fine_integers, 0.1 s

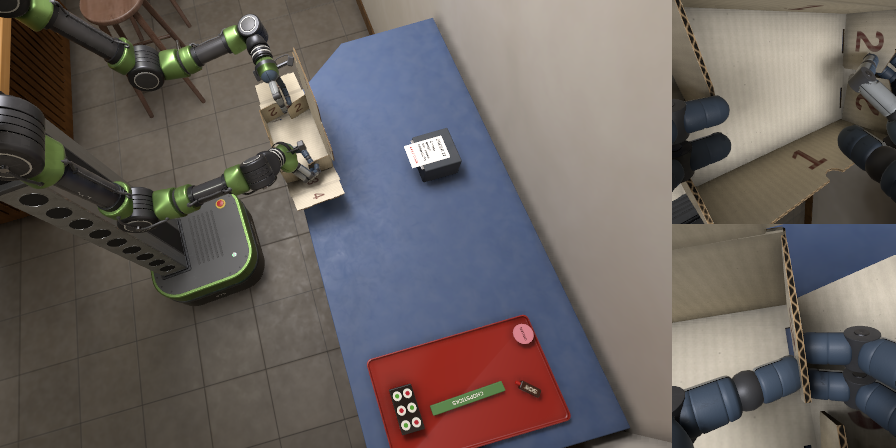R 616 -198 36, 68 -6 -73, -8 -100 1, 0, tips 0 2 124, 12 15 129, -12 16 130. L 588 -9 98, 11 -66 -75, -14 -75 64, 60, tips 0 39 138, 12 -38 139, -12 -37 139. Base. Camera 569 -819 1137, 3 35 -93, 94 -33 -9
61619,-19751,3644,28879,-1037,11355,0,0,186,12385,1151,1527,12851,-1152,1600,12963,58843,-919,9835,24200,-1180,1973,6008,0,3944,13764,1152,-3804,13892,-1151,-3745,13870,0,0,0

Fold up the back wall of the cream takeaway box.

61513,-19750,2681,29021,-1083,11260,5,0,1061,11795,1151,529,12421,-1151,287,12291,59075,-1557,9568,24190,-715,2059,6082,0,3972,13763,1151,-3867,13933,-1152,-3901,13956,0,5,1
